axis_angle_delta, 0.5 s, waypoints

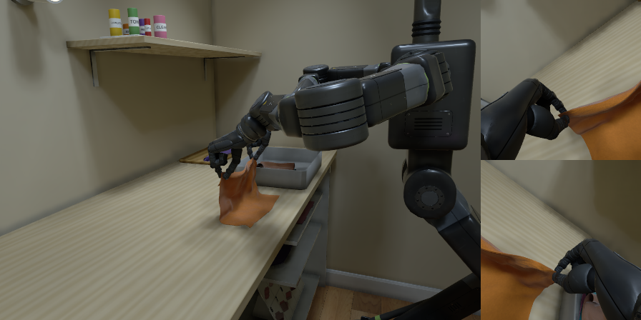R 466 15 933, 17 7 -98, 98 -2 17, 0, tips 18 44 124, 19 58 125, 6 45 63, -11 43 56, -22 42 51. L 469 251 934, 17 -7 -98, -99 -2 -17, 0, tips 17 -39 123, 18 -54 124, 7 -45 63, -10 -43 56, -22 -42 51. Base. Camera 77 1053 1191, 38 -89 -24, -92 -39 -2

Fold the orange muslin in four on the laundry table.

right position: 3.7 -0.1 -3.1; rotation: -0.03 -1.00 0.01 3.6; thumb: -0.1 1.8 -0.8; index: 0.1 -2.0 -0.9; middle: 0.0 0.0 0.0; ring: 0.0 0.0 0.0; little: 0.0 0.0 0.0
left position: 3.8 -0.2 -3.2; rotation: -0.05 -1.00 -0.02 3.6; thumb: 0.1 -1.5 -0.6; index: 0.0 1.4 -0.6; middle: 0.0 0.0 0.1; ring: 0.0 0.0 0.0; little: 0.1 0.1 0.1
base: 0.0 0.0 0.0
